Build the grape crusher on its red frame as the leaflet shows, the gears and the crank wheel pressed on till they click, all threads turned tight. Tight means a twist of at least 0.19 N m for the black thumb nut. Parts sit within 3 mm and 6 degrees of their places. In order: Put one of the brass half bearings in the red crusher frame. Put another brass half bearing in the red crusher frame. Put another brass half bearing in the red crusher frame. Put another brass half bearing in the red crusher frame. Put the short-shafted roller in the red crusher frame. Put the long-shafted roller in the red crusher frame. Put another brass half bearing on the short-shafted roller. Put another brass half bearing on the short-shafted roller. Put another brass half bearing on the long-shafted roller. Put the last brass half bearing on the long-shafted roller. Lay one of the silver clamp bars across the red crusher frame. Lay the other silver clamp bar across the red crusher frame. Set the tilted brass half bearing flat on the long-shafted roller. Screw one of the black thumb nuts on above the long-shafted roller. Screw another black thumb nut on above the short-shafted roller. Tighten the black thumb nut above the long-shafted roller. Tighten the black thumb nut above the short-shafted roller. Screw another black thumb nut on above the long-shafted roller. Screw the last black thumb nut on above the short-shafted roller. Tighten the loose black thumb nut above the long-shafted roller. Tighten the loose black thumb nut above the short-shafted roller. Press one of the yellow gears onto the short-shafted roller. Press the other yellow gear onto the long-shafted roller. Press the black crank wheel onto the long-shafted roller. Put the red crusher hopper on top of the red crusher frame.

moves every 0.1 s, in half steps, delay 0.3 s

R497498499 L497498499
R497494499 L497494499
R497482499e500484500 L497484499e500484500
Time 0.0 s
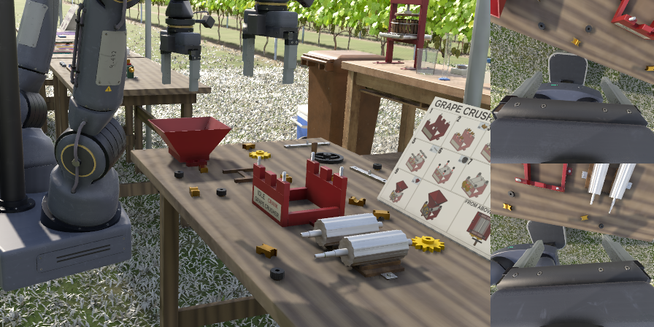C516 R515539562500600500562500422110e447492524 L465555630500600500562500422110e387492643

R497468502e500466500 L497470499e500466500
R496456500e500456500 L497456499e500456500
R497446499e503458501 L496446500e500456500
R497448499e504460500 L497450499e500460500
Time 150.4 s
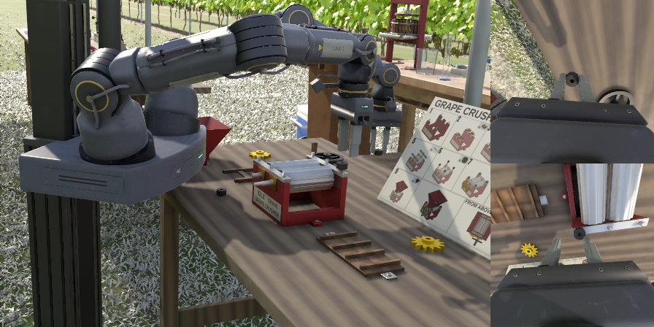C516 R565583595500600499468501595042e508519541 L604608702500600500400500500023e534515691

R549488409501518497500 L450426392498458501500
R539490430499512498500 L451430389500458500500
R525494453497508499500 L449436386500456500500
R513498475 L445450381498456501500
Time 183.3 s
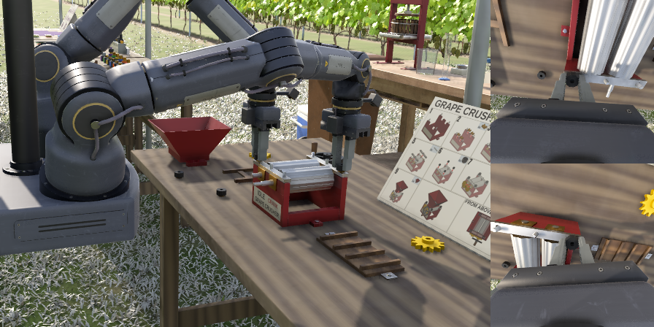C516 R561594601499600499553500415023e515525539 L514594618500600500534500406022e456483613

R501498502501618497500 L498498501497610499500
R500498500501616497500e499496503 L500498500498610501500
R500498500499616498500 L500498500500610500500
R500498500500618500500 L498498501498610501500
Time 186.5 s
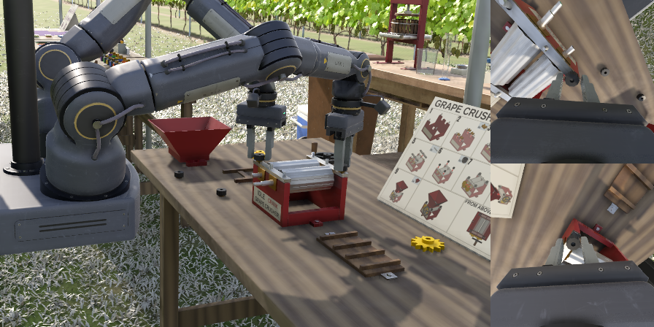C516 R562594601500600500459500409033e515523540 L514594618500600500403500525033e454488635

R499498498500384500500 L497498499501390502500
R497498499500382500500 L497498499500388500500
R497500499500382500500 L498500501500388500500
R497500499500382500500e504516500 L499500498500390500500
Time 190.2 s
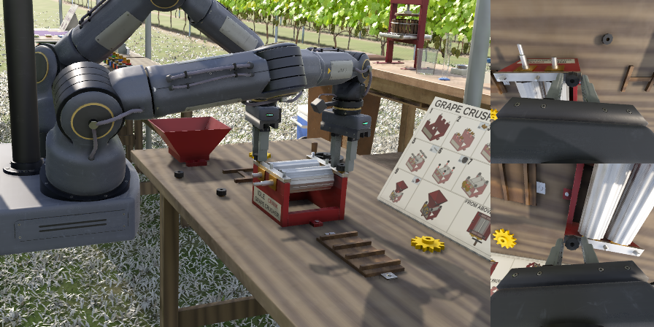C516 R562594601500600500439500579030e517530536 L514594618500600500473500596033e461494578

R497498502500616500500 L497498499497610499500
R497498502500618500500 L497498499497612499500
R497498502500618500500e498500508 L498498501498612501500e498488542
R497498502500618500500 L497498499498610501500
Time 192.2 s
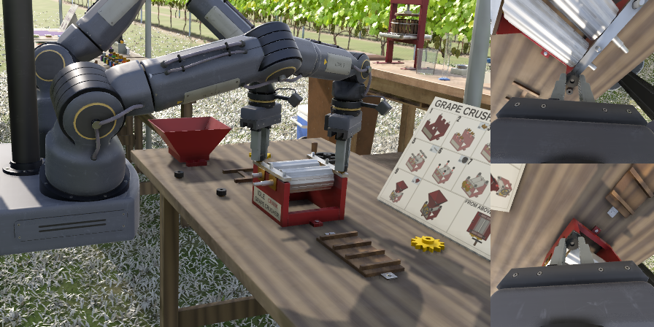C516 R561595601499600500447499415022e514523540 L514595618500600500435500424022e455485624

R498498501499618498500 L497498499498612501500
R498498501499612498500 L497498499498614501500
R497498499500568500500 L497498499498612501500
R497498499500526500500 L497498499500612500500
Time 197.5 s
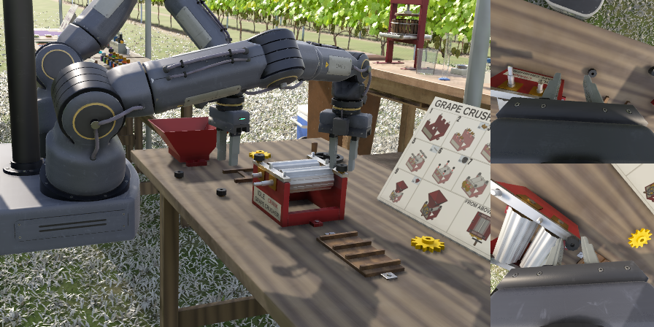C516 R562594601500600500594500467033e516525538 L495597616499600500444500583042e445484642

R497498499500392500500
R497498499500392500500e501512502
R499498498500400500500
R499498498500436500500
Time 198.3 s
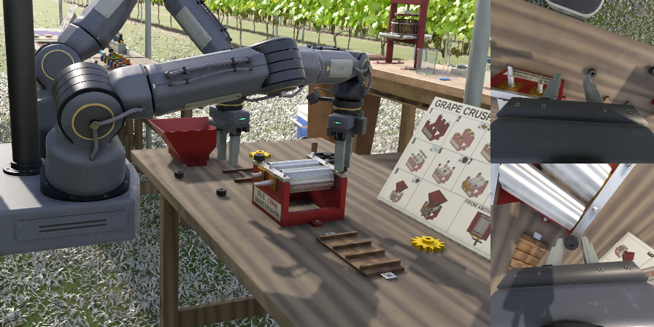C516 R562594601500600500547500588033e517529537 L495597616499600500444500583042e445484642

R497500499500524500500
R499498498500558500500
R499498498500590500500e498502501
R497498499500604500500
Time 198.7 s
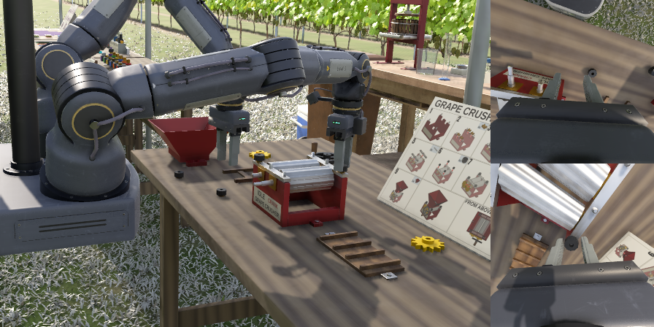C516 R562595601500600500551501586033e517529537 L495597616499600500444500583042e445484642

R498498501502604499500
R498498501499604498500
R498498501500608500500e497500507
R498498501500610500500
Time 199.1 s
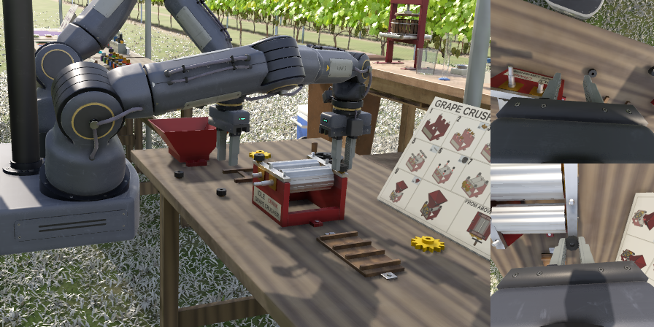C516 R562595601499600500593501537022e517528537 L495597616499600500444500583042e445484642

R497498499500610500500
R497498499500610500500
R497498499500612500500e498498504
R497498499500612500500
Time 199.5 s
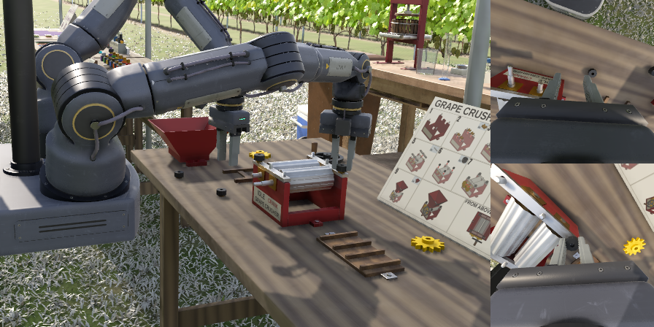C516 R562595601499600500592500461023e516527538 L495597616499600500444500583042e445484642

R496498500500610500500
R496498500500608500500
R496498500500602500500e498500504
R497498502500566500500
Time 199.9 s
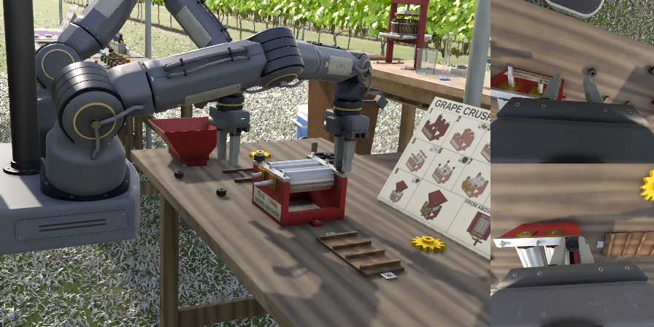C516 R562595601500600500536500407023e516525539 L495597616499600500444500583042e445484642

R497498502500526500500
hold
hold
R497498502502522499500
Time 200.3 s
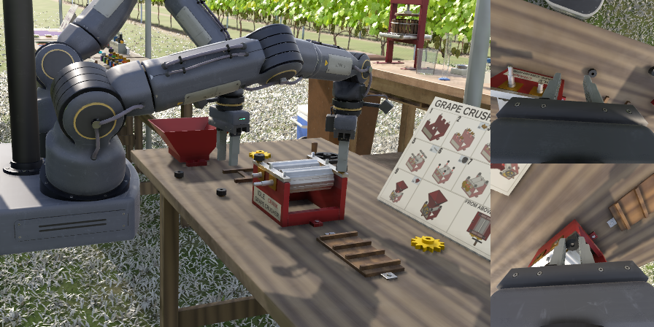C516 R562595601499600500478500402023e515524539 L495597616499600500444500583042e445484642

R497498502502542499500
R497498502500532500500
hold
hold
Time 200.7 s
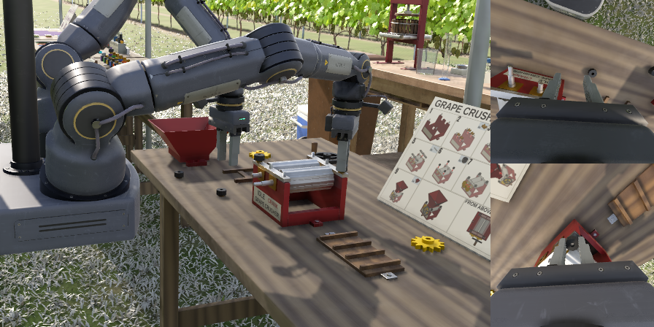C516 R562595601500600500467500406022e515523539 L495597616499600500444500583042e445484642

R498498501500504500522
hold
hold
hold
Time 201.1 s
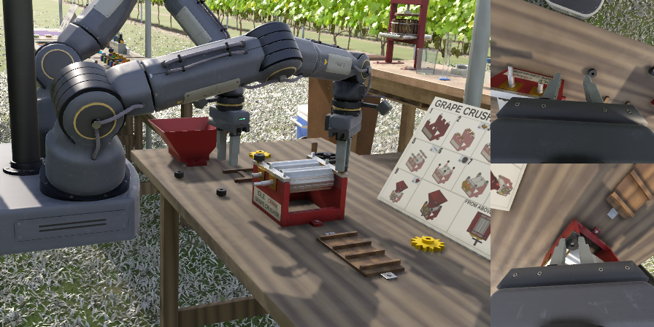C516 R562595601500600500459500409022e515523539 L495597616499600500444500583042e445484642

hold
hold
R497496499 L498500501
R497484499 L496504512500494500500
R497470495500494500500 L493510526500488500500
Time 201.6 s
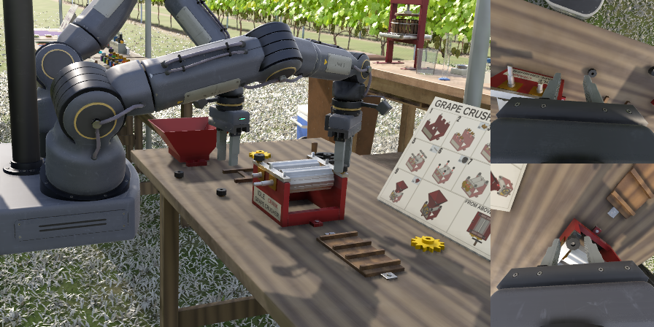C516 R562595601500600500458500409044e515523540 L495597616499600500444500583042e445484642

R495458482500480500500 L487518551501478497500
R490458462500466500500 L484528567501470497500
R483480425502454499500 L483542563500466500500
R479506392500446500500e511468384 L486554549500466500500
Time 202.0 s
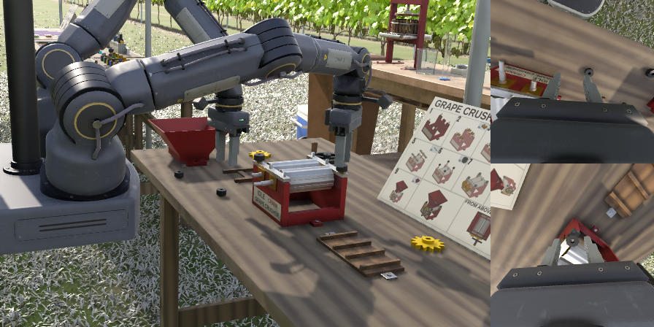C516 R562590601500600500462500408044e514521539 L494599620500600500439500579042e445485643

R476522373500444500500e507478373 L494548528500476500500
R472528371501444502500 L498534508
R472528371500444500500 L497518499
R474526381500446500500
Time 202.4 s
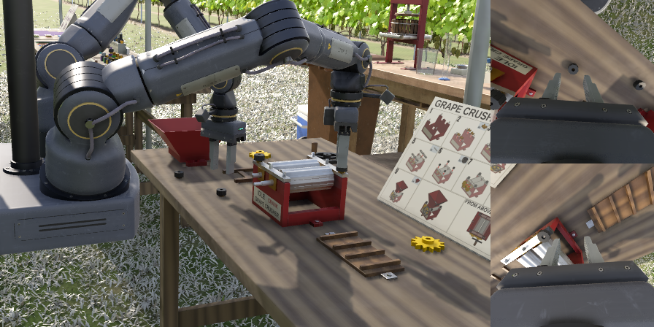C516 R558588583500600500496500400044e516513522 L492609633500600500422500562042e445488648

R477524396498454501500e481498415
R481520417498464501500 L498498501
R487514439500472500500
R490508462500482500500
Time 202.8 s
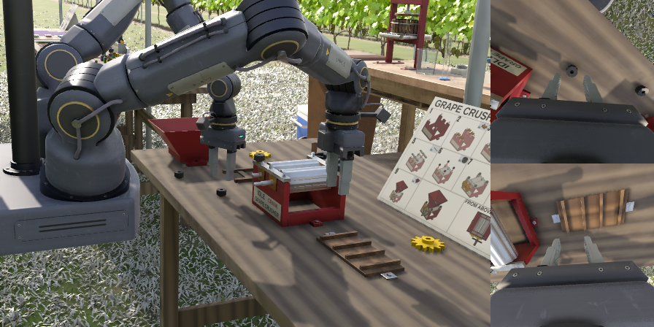C516 R553594556501600501537500407044e512508496 L492612633500600500420500561042e447491648

R494502483
hold
hold
L497508499
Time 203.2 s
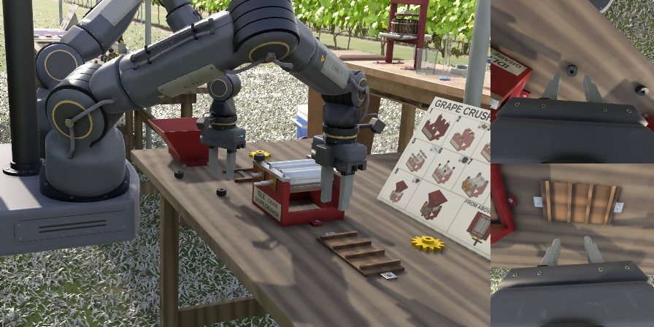C516 R550597544500600501553500415044e509508485 L492612633500600500420500561042e447491648

L499518498
L499532498
L497542499
L497536499
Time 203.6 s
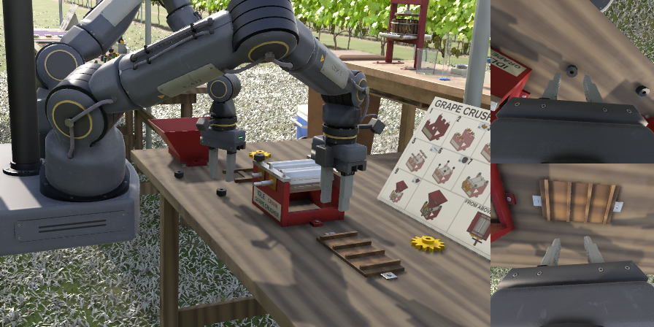C516 R550597544500600500553500415044e508508484 L492614633500600500421500561042e447491648

L499524498502498499500
L498510501
L498502501500500500500
hold
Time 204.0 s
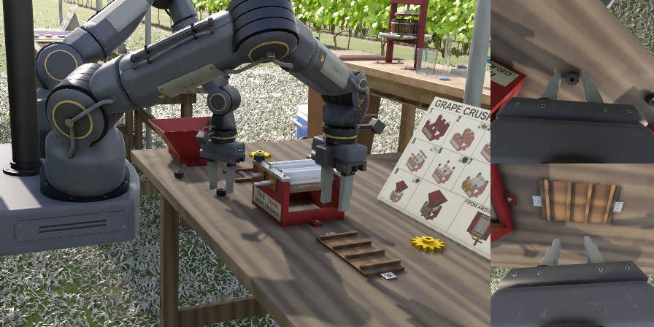C516 R550597544500600500553500415044e509508485 L492621633500600500420500560042e452496648

hold
L497500499500500500460
L497500499500500500460
L497498499500500500460
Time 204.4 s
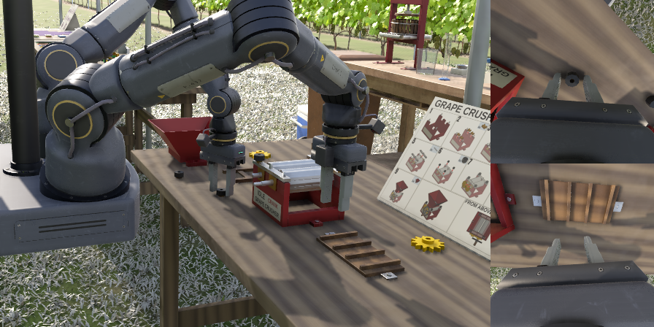C516 R550597544500600500553500415044e509508485 L492622633500600500420500560042e453497648

hold
L499498498500500500474
hold
L498498501
L498484501
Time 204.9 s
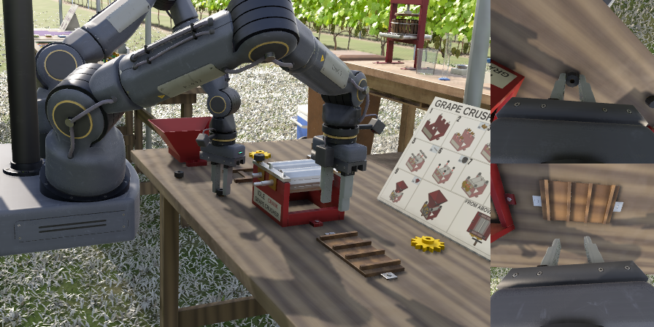C516 R550597544500600500553500415044e509508485 L491622633500600500420500560023e453497648

L499466498500496500500
L501442494500480500500
L507422488500462500500
L521408470500446500500
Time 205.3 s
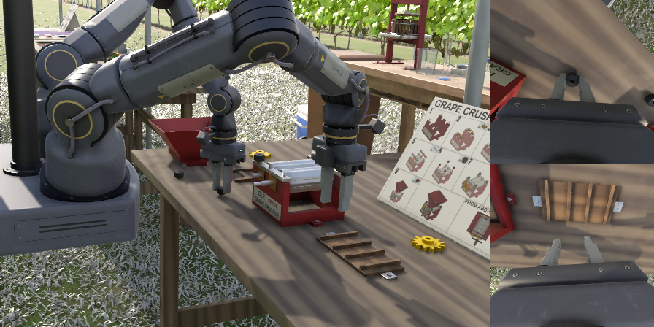C516 R550597544500600500553500415044e509508485 L492620633500600500420500560023e453496648

L535404454500436500500e483450447
L543398444500430500500e488454441
L543402442500428500500
L546406438500426500500
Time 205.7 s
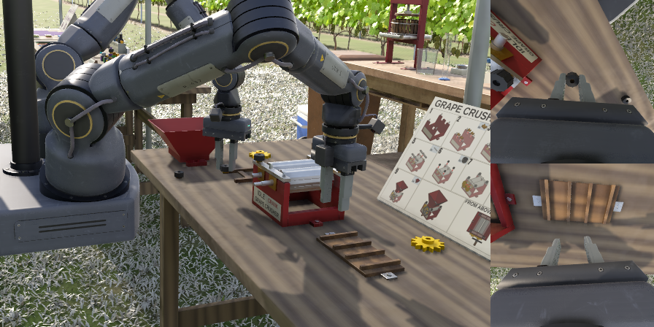C516 R550597544500600500553500415044e509508485 L495603628500600500405500531023e446486644

L551414432500426500500
L558434423500424500500
L562462418500424500500
L567490415500426500500
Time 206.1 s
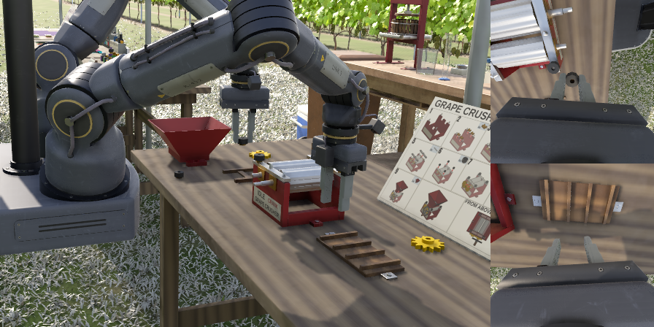C516 R550597544500600500553500415044e509507485 L506582615500600500403500476023e443478631

L569512411499428498500
L556526424501436497500
L542532443501446497500
L523534469499462498500
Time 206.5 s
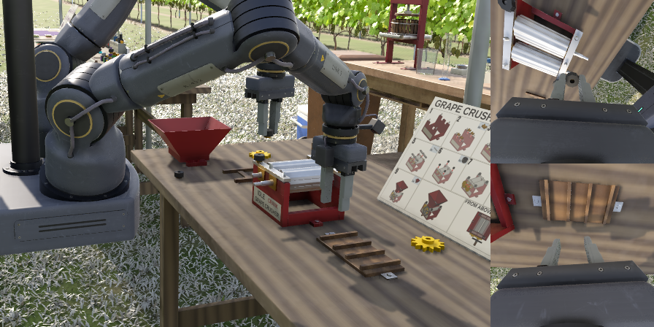C516 R550597544500600500553500415044e509507485 L520575596499600500430499428023e451479616

L506530491499476498500
L498518504
L497504502
L497498502500500500500
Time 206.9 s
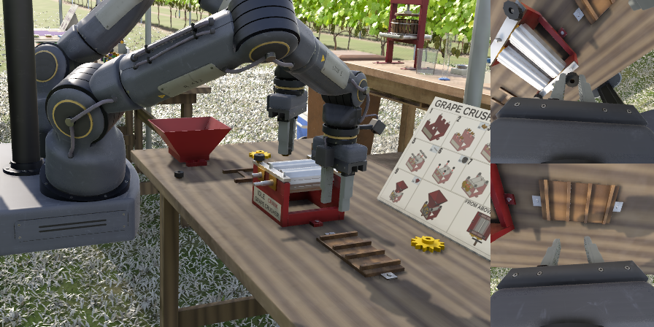C516 R550597544500600500553500415044e509507485 L528582586500600500460500408023e460487604

hold
hold
hold
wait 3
L497510502
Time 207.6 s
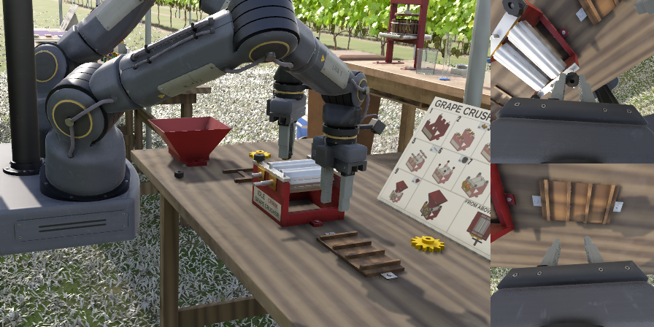C516 R550597544500600500553500415044e509507485 L528584586500600500463500407023e461487604

L495520503
L497526502
L498524501
L496518500
L496512500
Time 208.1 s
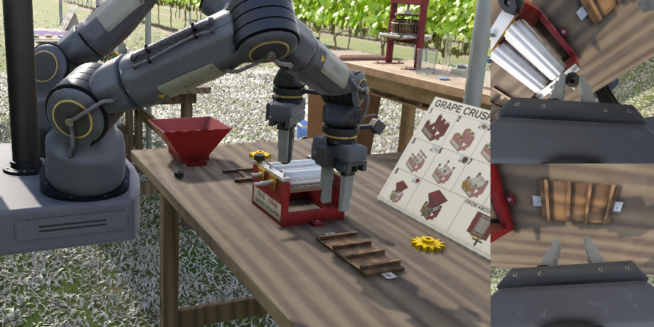C516 R550597544500600500553500415044e509507485 L528587586500600500462500407023e462488604

L498510501
L498508501
L498510501
L496510500
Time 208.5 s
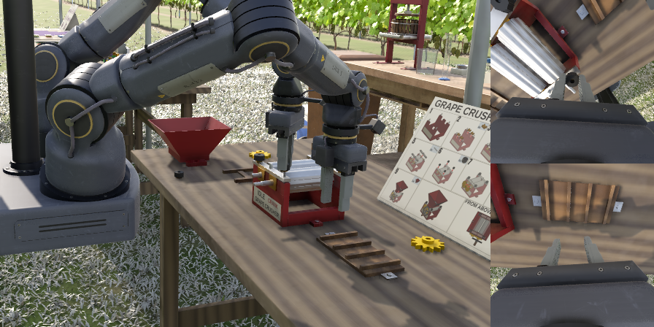C516 R550597544500600500553500415044e509507485 L528591586500600500462500407023e463490604

L497506502
L496502500
hold
hold
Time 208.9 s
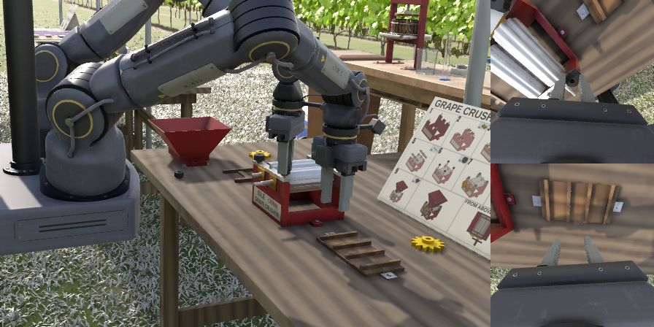C516 R550597544500600500553500415044e509507485 L528593586500600500463500407023e464491604

L496502500500500500519
hold
hold
L498500501
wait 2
L498490501
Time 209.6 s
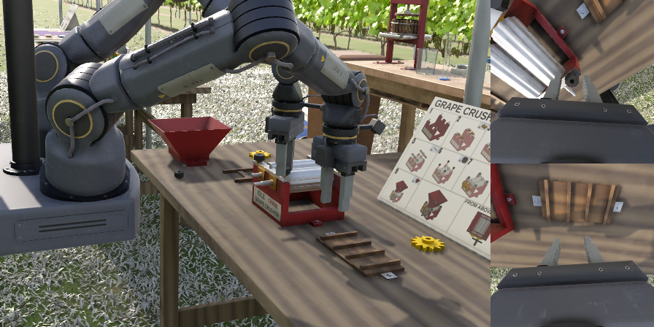C516 R550597544500600500553500415044e509507485 L528594586500600500463500407042e464491604

L497474499500498500500
L491456508500488500500
L477442524500472500500
L458440550500458500500
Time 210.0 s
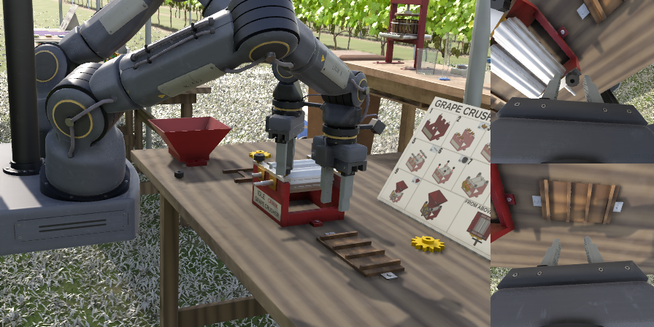C516 R550597544500600500553500415044e509507485 L528592586500600500463500407042e464491604

L433452578500450500500
L419462597500446500500
L415466601500446500500
L415472601500444500500
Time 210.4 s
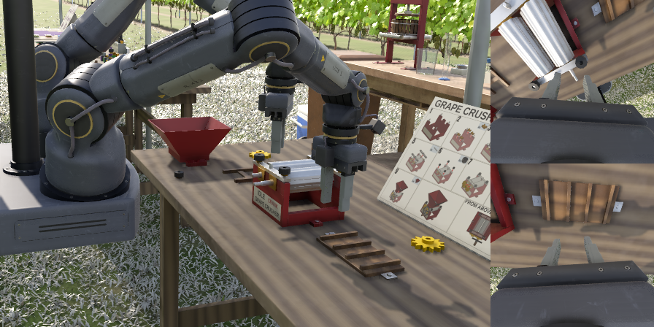C516 R550597544500600501553500415044e509507485 L522581594500600500486500401042e457483606

L413478605500444500500
L413494605501444502500
L415514601501442502500
L417536600500442500500
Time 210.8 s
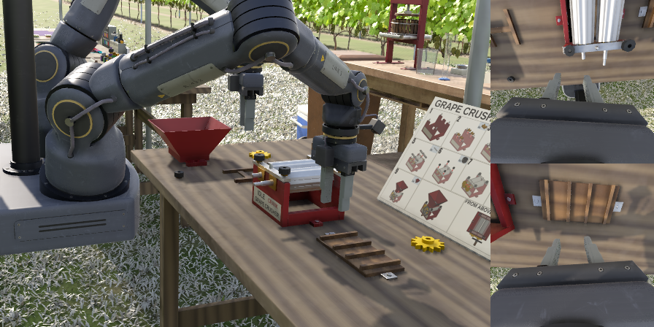C516 R550597544500600500553500415044e509507485 L504574616501600500528500404042e441472615

L423554592500446500500
L422566593501444502500e511512524
L423570592501444502500
L427568587500446500500
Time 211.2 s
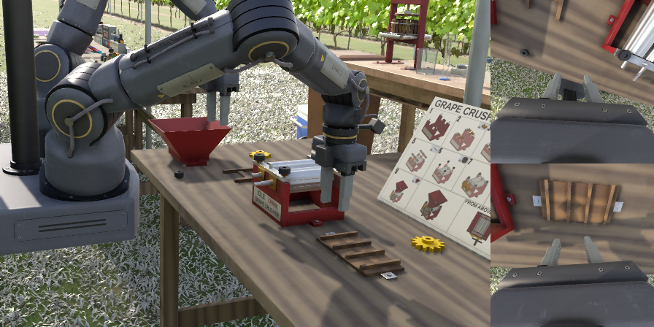C516 R550597544500600500553500415044e509507485 L486579638501600500565500424042e429468623

L426572588500446500500
L437570576502450499500
L449570558502456499500
L469558534500468500500
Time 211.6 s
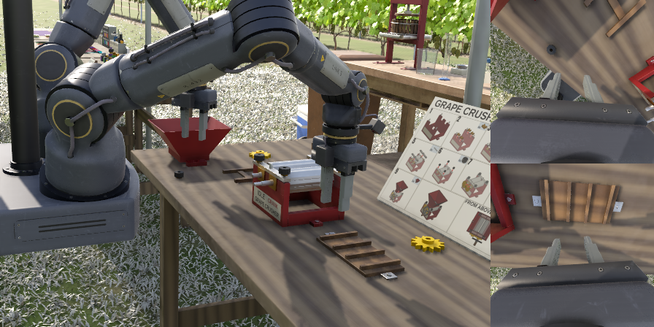C516 R550597544500600500553500415044e509507485 L470594658500600500591500458042e432471631

L487546513500484500500
L497530502502494499500
hold
L499500498500500500500
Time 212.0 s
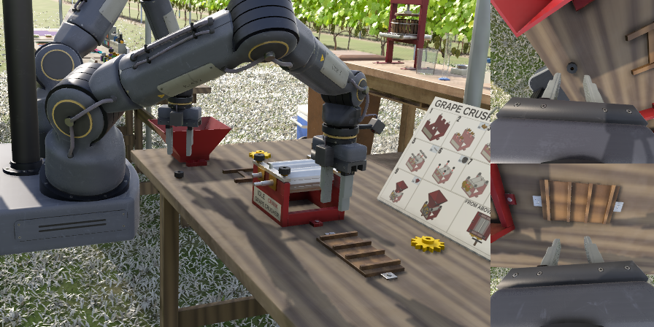C516 R550597544500600500553500415044e509507485 L461609669500600500599500486042e438479641

hold
hold
hold
hold
L501498497
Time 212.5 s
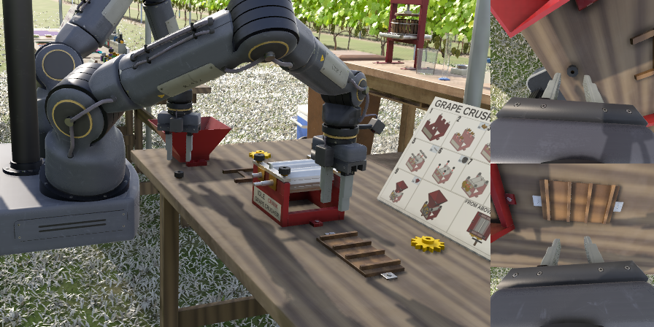C516 R550597544500600500553500415044e509507485 L461612669500600500599500488042e440482643

hold
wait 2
L497510499
L499520498
L499534498
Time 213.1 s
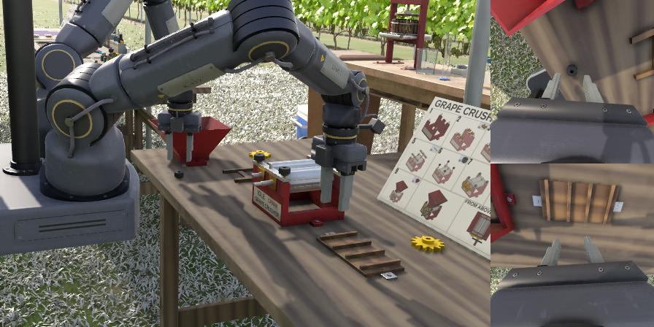C516 R550597544500600500553500415044e509507485 L461611669500600500599500488042e440482643

L499544498
L497538499
L497524499
L499512498
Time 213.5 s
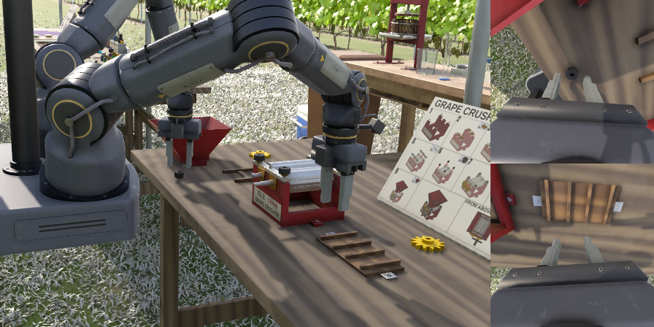C516 R550597544500600500553500415044e509507485 L461617669500600500599500488042e443485645

hold
hold
L497498499
hold
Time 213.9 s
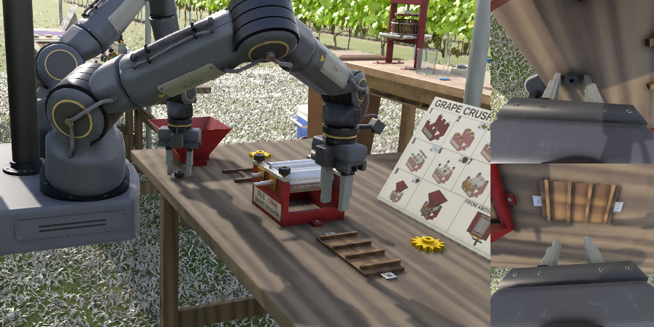C516 R550597544500600500553500415044e509507485 L461622669500600500599500488042e446489648

hold
L497498499500500500460
L497498499500500500460
L499500498500500500460
hold
hold
L498498501500500500474
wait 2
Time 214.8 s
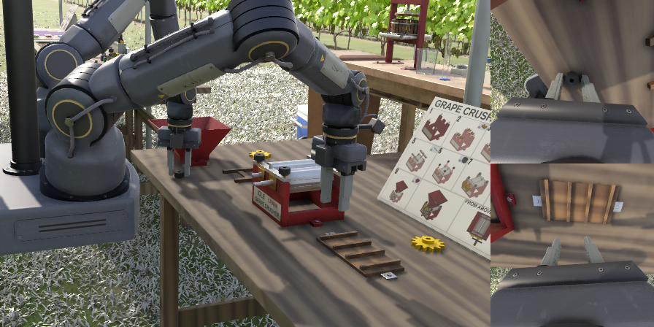C516 R550597544500600500553500415044e509507485 L461622668500600500599500488027e446489648

R494496506500496500500 L497490499
R487492517500492500500 L497476499
R477484538500488500500 L505458497500492500500
R467476559500480500500 L515438493500482500500
